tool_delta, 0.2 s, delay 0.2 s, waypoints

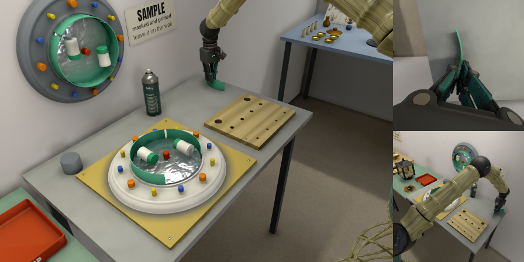R 46 663 1319, 1 100 -1, -85 0 -52, 4. Base. Camera 691, -2 59 81, 100 3 0

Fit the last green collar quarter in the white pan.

R498499502500500500496 B500500500
